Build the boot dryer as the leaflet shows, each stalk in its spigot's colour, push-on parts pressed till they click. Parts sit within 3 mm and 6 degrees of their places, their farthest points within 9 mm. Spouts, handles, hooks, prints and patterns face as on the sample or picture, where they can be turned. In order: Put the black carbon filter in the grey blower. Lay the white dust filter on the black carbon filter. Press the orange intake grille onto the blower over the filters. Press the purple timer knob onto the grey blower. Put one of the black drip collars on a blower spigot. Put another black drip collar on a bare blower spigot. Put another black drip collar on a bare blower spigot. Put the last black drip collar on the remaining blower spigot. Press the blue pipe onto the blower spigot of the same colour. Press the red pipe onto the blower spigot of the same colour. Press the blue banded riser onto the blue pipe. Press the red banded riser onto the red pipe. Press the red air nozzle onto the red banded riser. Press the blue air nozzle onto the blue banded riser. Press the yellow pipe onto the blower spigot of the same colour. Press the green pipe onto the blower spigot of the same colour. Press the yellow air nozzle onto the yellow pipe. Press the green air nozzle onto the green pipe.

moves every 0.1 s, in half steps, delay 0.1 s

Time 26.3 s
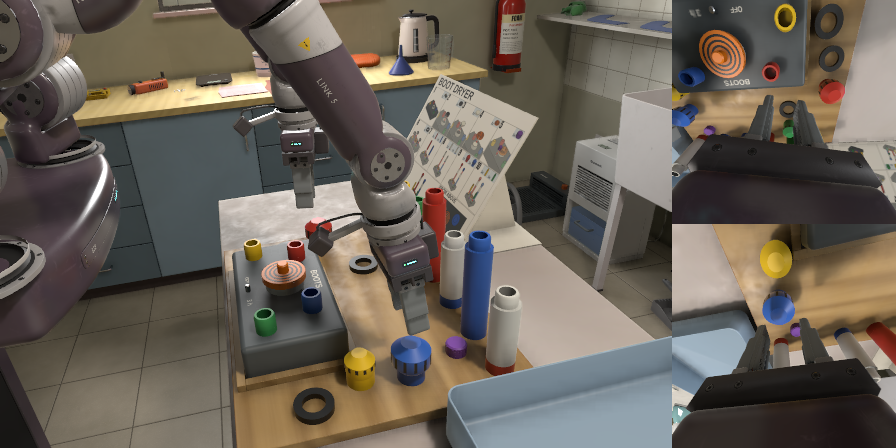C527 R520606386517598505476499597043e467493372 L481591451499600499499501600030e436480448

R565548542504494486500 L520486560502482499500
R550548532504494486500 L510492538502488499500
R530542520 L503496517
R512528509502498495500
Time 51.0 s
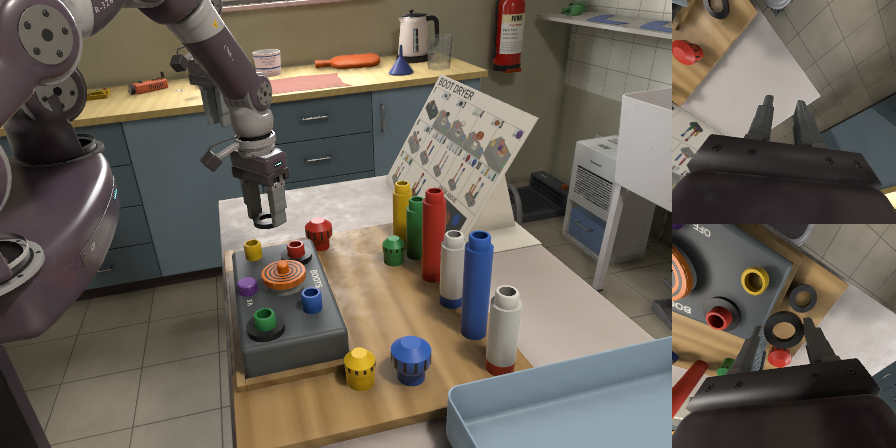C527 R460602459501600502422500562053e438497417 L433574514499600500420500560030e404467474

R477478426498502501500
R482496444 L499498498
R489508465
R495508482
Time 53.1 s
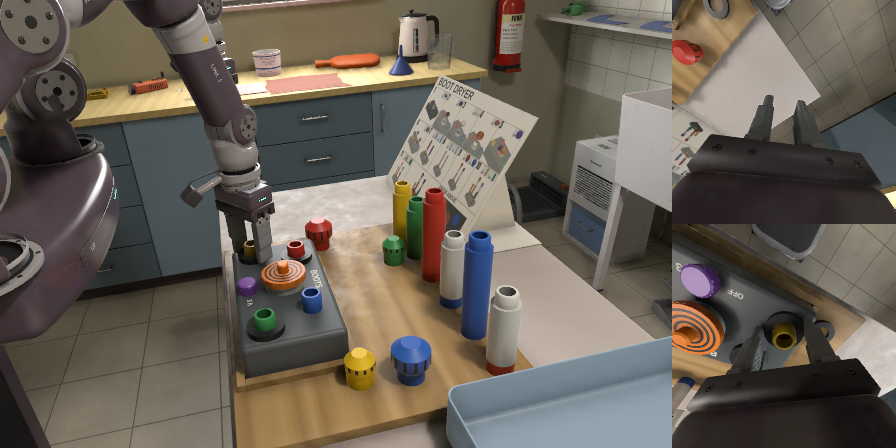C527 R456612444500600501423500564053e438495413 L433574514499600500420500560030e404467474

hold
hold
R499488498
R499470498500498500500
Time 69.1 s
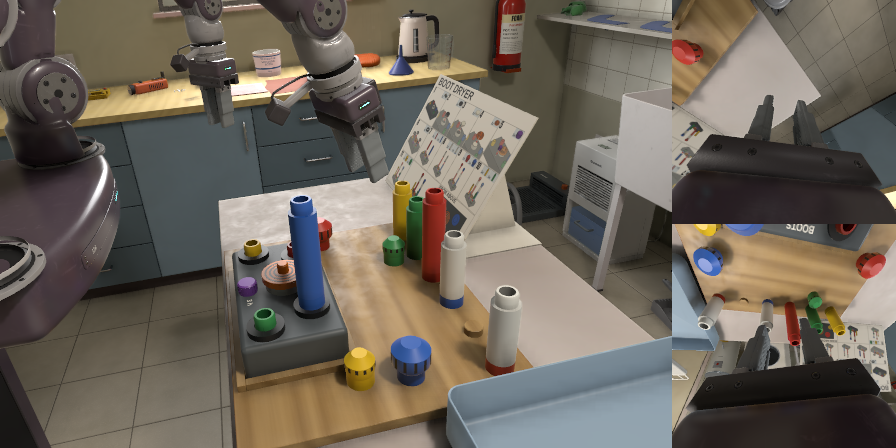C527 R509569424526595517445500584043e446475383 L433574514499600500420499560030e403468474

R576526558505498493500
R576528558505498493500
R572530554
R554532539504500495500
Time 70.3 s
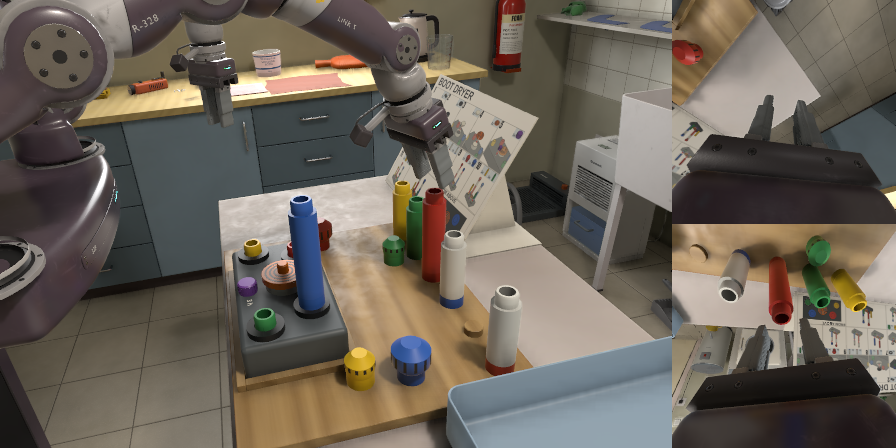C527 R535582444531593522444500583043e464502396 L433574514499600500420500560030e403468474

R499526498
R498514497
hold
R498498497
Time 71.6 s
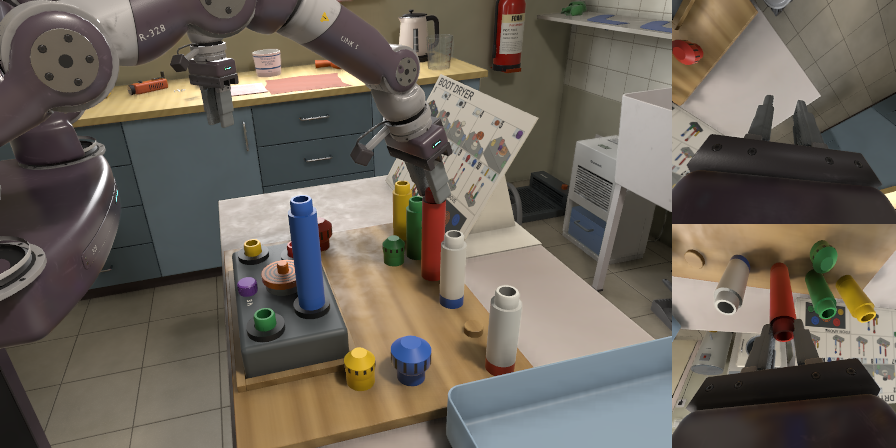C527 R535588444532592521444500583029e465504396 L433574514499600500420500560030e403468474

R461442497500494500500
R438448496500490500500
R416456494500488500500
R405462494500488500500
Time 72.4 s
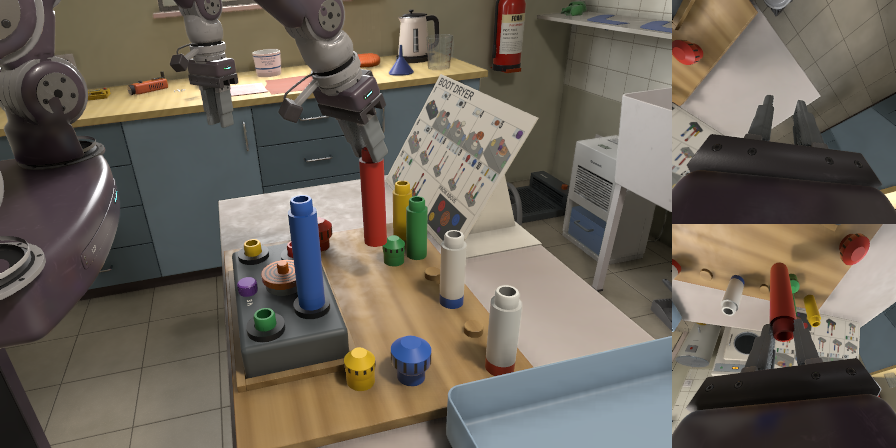C527 R507568442530592525433502574029e445478390 L433574514499600500420500560030e403468474

R400472494499486503500
R402476493501486502500
R409480494501486502500
R431496495499490503500
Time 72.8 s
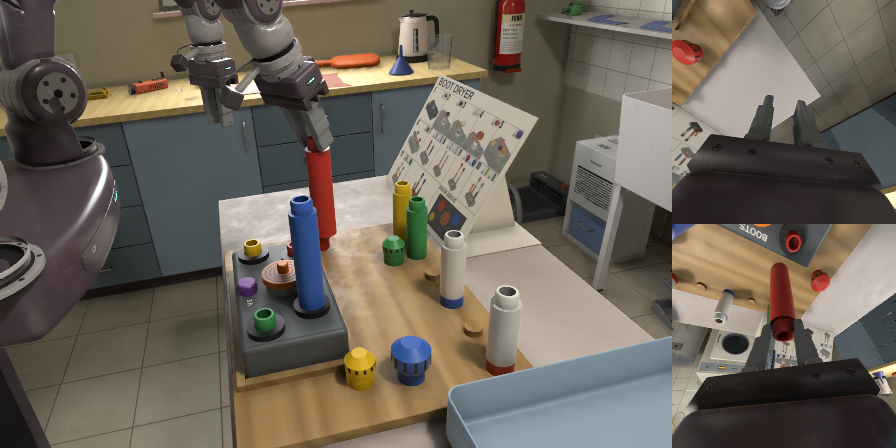C527 R486562442527592528426501567029e432469384 L433574514499600500420499560030e403468474

R455508498499494503500
R478506498501496502500
hold
hold
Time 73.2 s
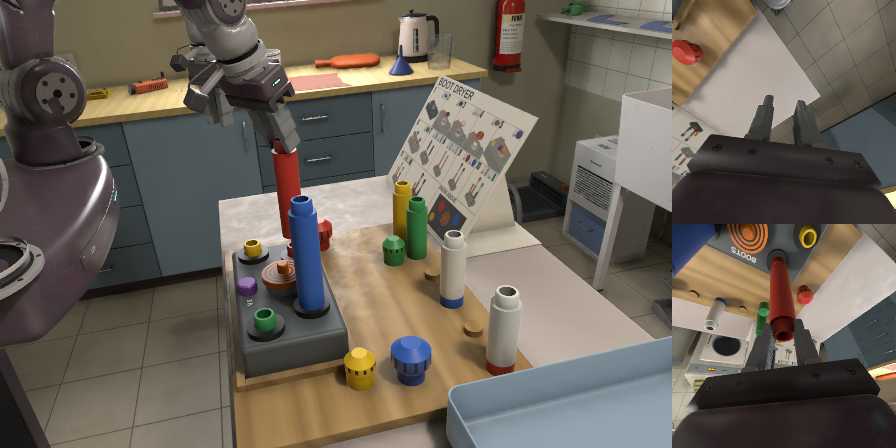C527 R475562441524592530422500563029e427467382 L433574514499600500420500560030e403468474

R498498497
R498500497
R498512497
R498524497499500498500
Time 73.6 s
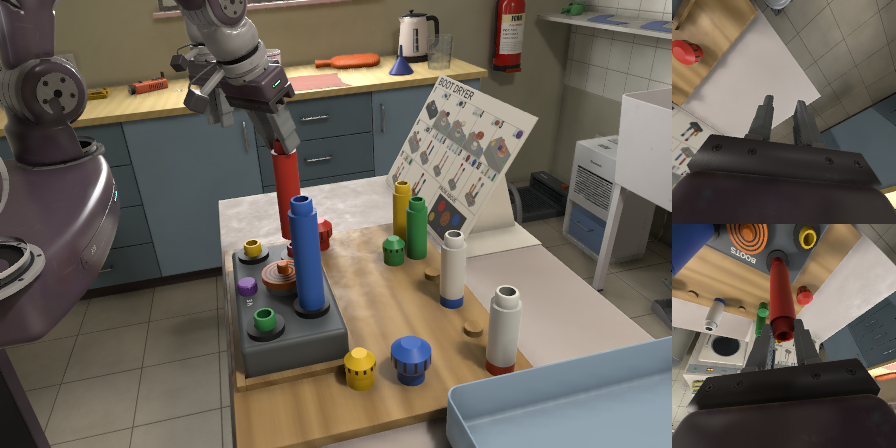C527 R475563441524592530422500563029e427467382 L433574514499600500420500560030e403468474

R498526497
R498520497
R498518497
R498518497
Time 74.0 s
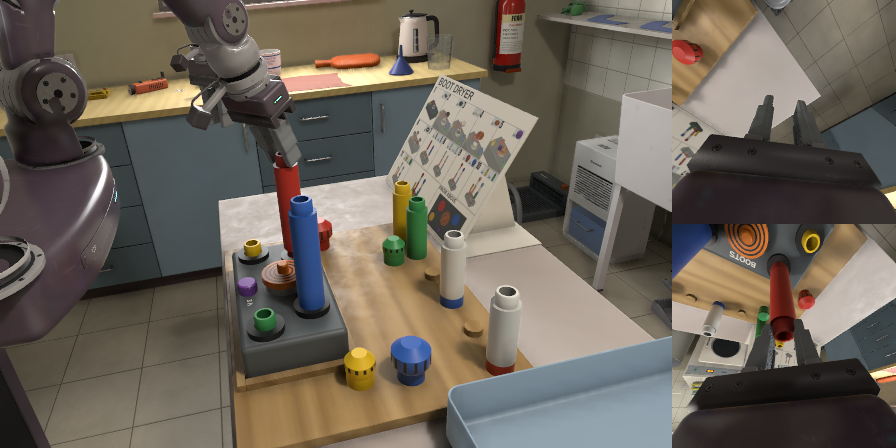C527 R475569441525592529422501563029e428469384 L433574514499600500420500560030e403468474

R498518497
R499518498
R499518498
R498526497
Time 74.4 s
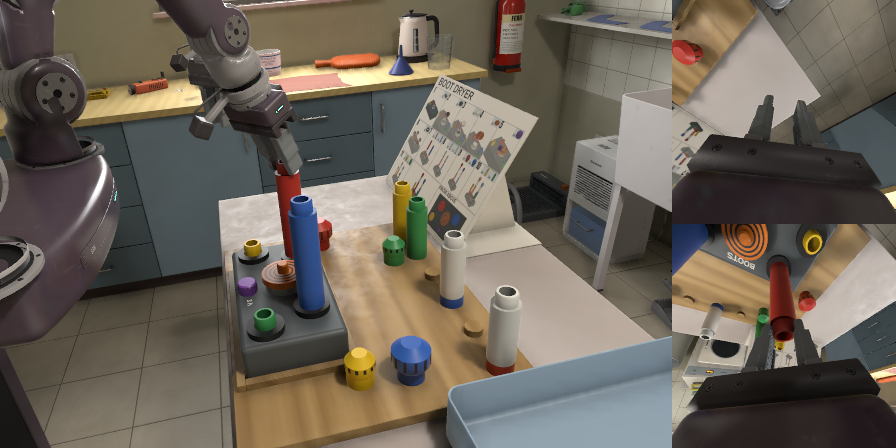C527 R476571442525592530422501563029e430470386 L433574514499600500420500560030e403468474

R500528496
R500524496
R497516495
R497506495
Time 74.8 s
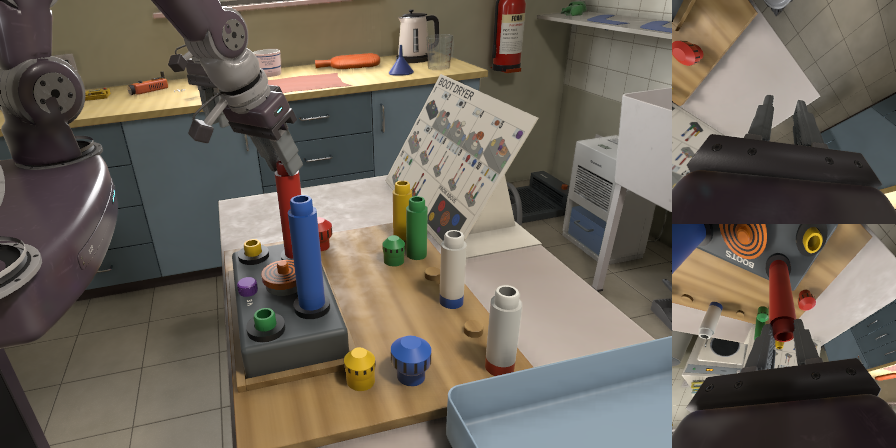C527 R476572442526591531422501563029e430471386 L433574514499600500420500560030e403468474

R497502495
R497498495
hold
hold
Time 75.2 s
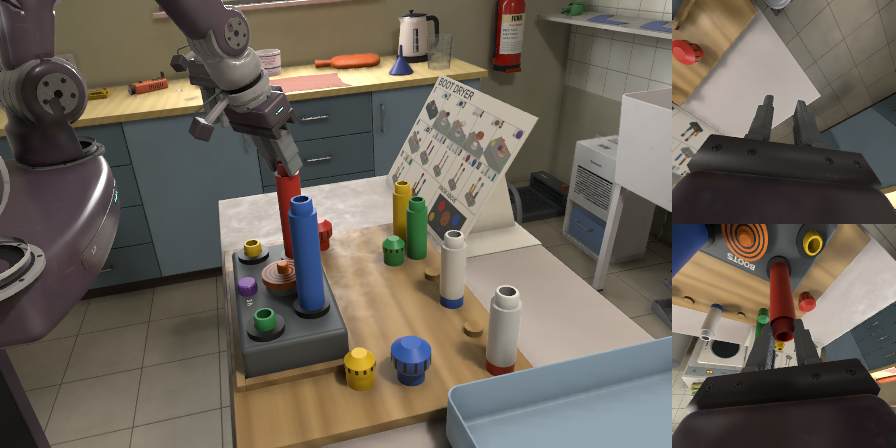C527 R475572441525592530422501563029e430470386 L433574514499600500420499560030e403468474

R498498497500500500514
hold
hold
hold
R498486497
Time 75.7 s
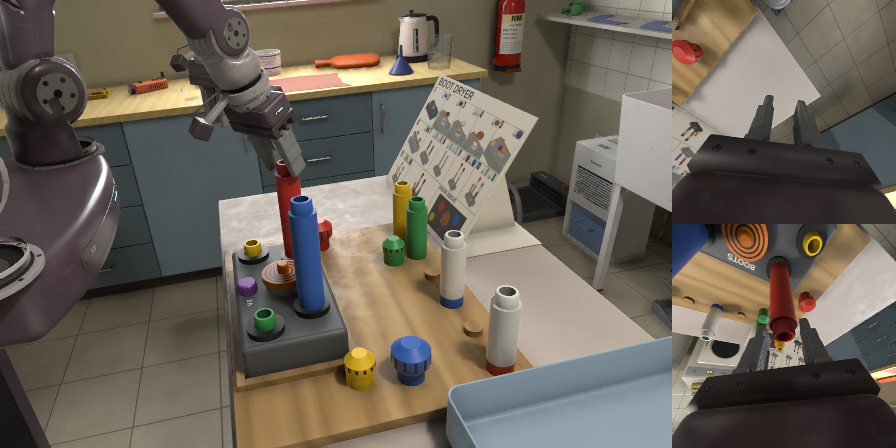C527 R475572441525592530422501563043e430470386 L433574514499600500420500560030e403468474

R500464496
R515454494500504500500
R541460488500508500500
R571478483499512498500
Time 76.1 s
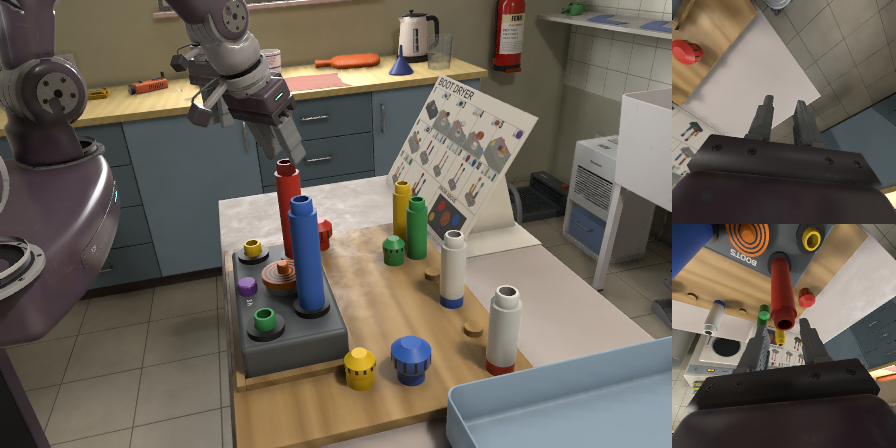C527 R477566441525592529423501564043e428468383 L433574514499600500420500560030e403468474

R593500477499516498500
R602520473497518499500
R602534470499520498500
R597542468502520499500
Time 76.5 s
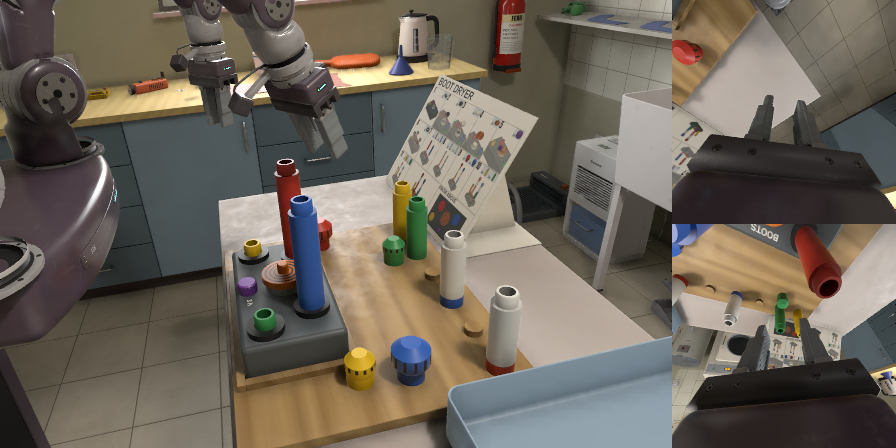C527 R495565437528593525430502572043e437472385 L433574514499600500420500560030e403468474

R592546469502520499500
R592548469501520497500
R593550470501518497500
R592550471502518499500
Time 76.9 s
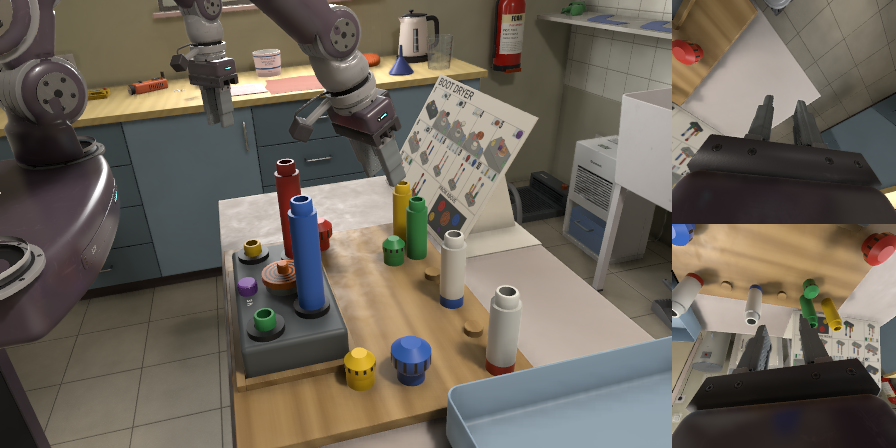C527 R517575431531593521442501581043e452482387 L433574514499600500420500560030e403468474

R589552470502518499500
R575552474502516499500
R549546481501510497500
R526532490501506497500
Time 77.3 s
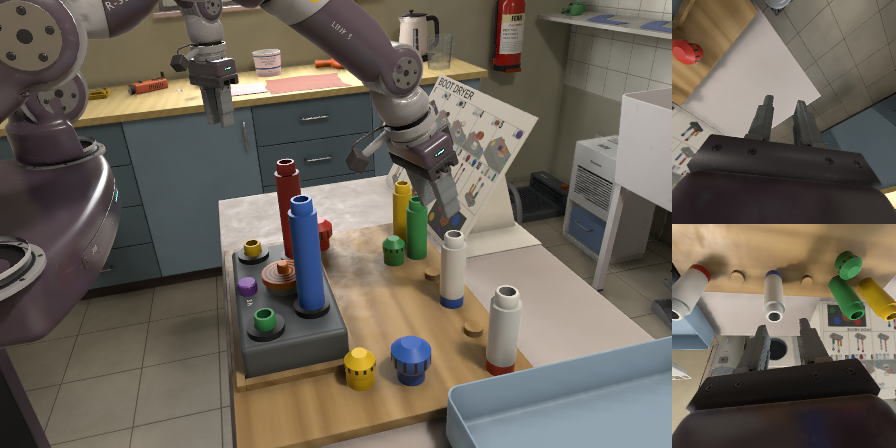C527 R536586425533593518452500588043e465496387 L433574514499600500420500560030e403468474

R509514495
hold
hold
hold
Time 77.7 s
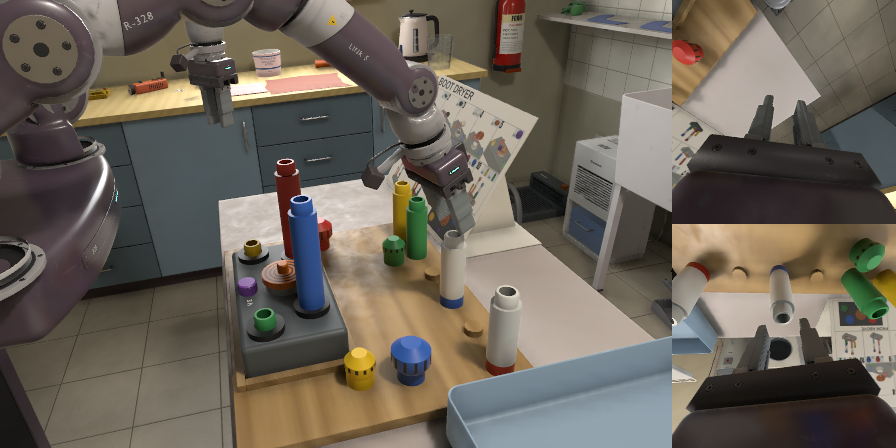C527 R540591424534592517455500589043e468501388 L433574514499600500420500560030e403468474

R500516500
R500532500
R499536498
R499528498500500500500
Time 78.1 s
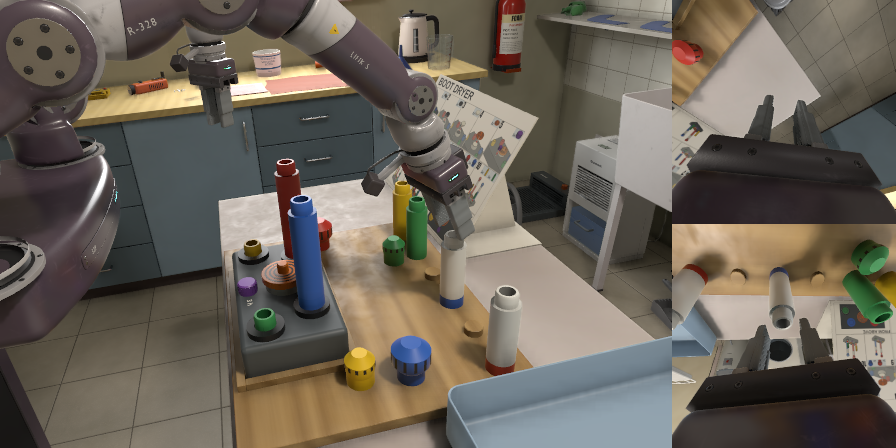C527 R540595424534592517455500589043e469503388 L433574514499600500420500560030e403468474

R496514497
hold
R499498498
R499498498
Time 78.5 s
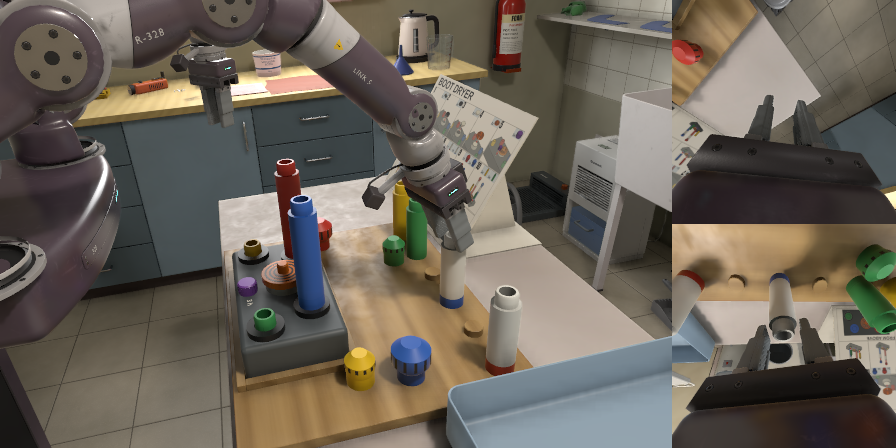C527 R540599424534593517455500589043e469506389 L433574514499600500420500560030e403468474

R499498498500500500475
hold
hold
hold
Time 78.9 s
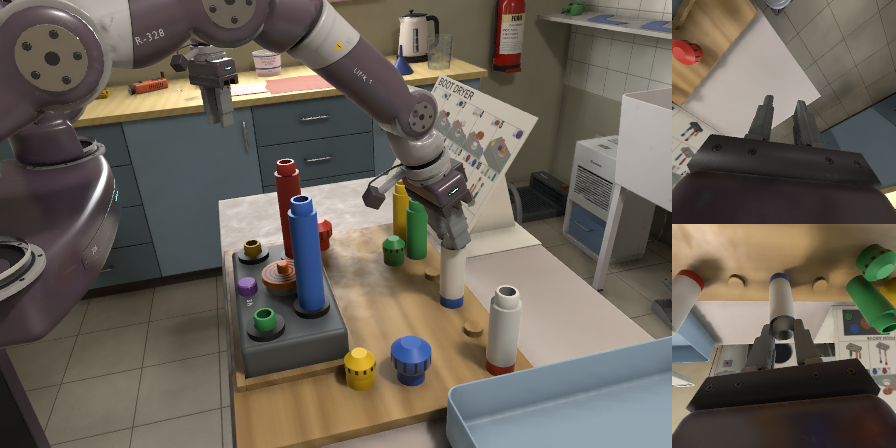C527 R540599424534593517455500589029e470506389 L433574514499600500420500560030e403468474

R498494497
R498472497
R495446496
R479424491
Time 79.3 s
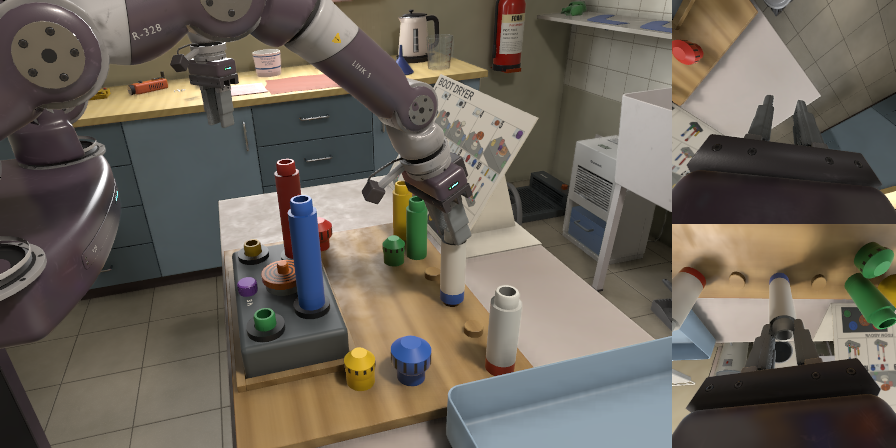C527 R540595424534592517455500589029e469504388 L433574514499600500420499560030e403468474

R462414485500498500500
R447410479
R439412477498498501500
R434416477498496501500
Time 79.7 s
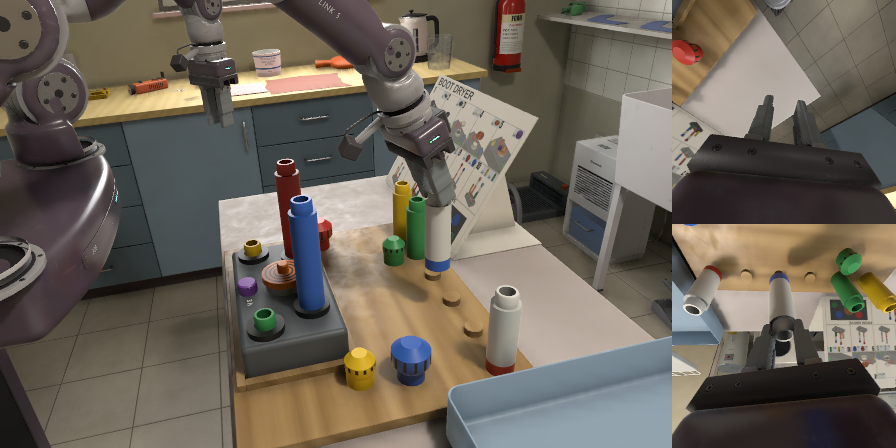C527 R533579422535592518454500589029e460489385 L433574514499600500420500560030e403468474

R433418476
R432418474499496503500
R431418475
R431420475
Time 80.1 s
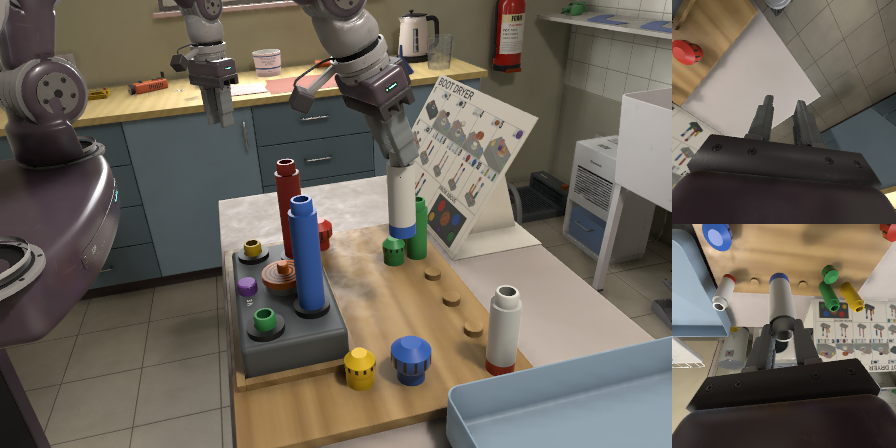C527 R516558416534592518451501587029e446474378 L433574514499600500420499560030e403468474

R430420473500496500500
R428422474
R425426473499496503500
R422438471499496503500
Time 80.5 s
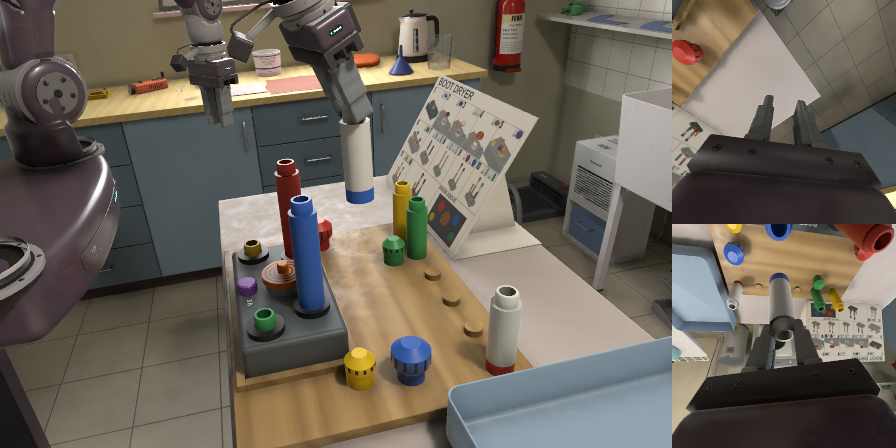C527 R501541411534592519450501586029e428463369 L433574514499600500420499560030e403468474

R419454470
R432480474501498502500
R451500479
R475506489499498503500
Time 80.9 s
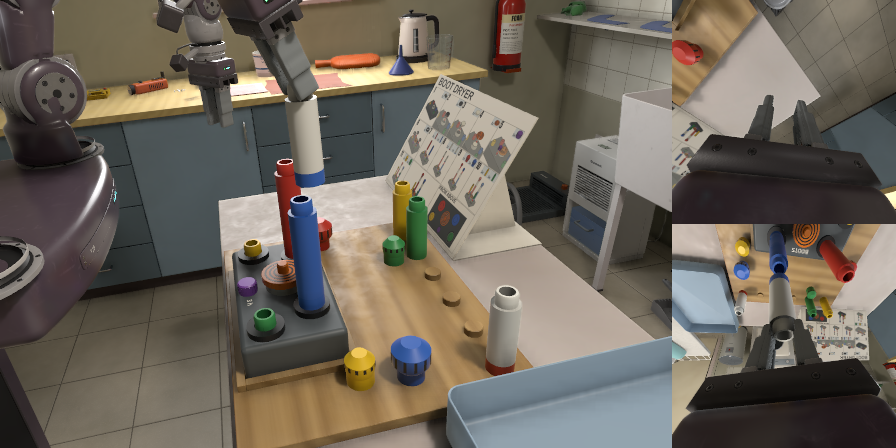C527 R486534405533592520448500585029e412459360 L433574514499600500420500560030e403468474

hold
hold
hold
R497512499
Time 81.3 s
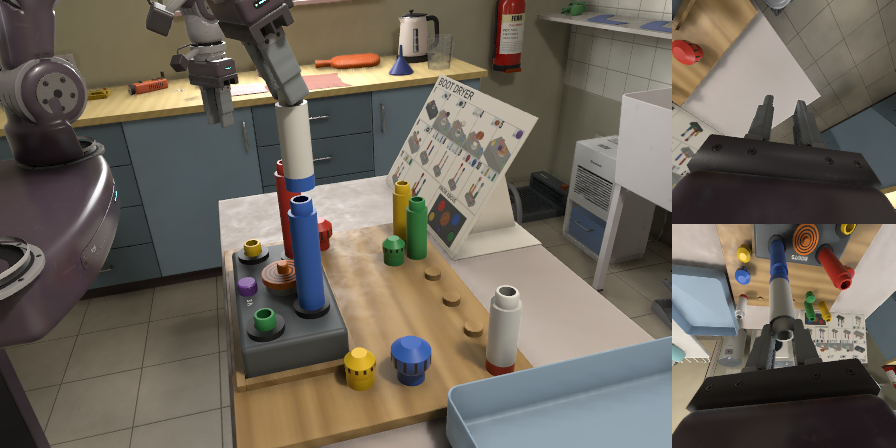C527 R484535405532593520447500585029e410459359 L433574514499600500420499560030e403468474

R497526499
R497526499503500501500
R496522497
R498520497500500500500
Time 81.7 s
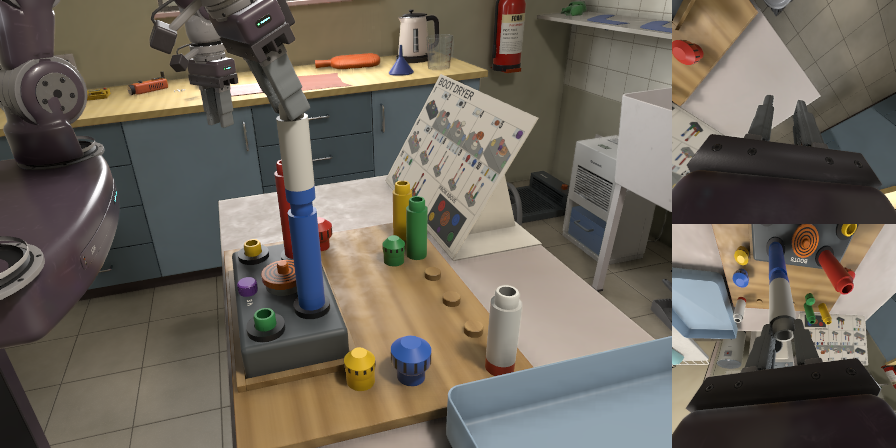C527 R484539405532593521447499585029e412459360 L433574514499600500420500560030e403468474

R499518498
R499518498
R499518498
R499520498
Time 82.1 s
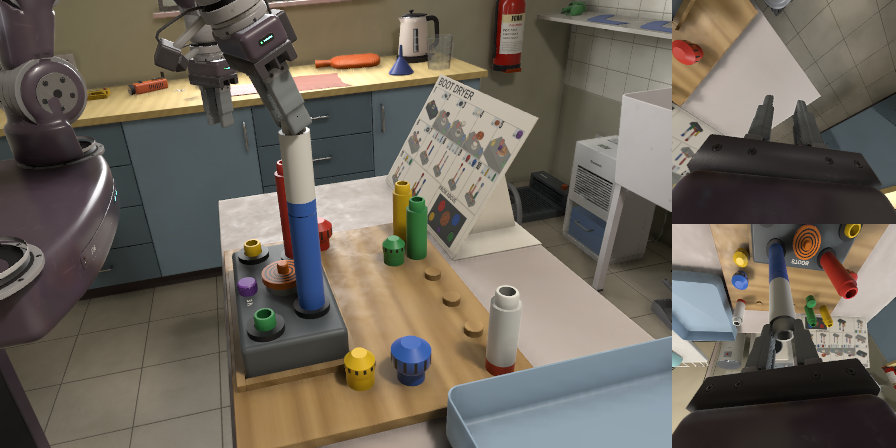C527 R484544405532592521447499585029e413459361 L433574514499600500420500560030e403468474

R499526498
R499528498
hold
R500518500
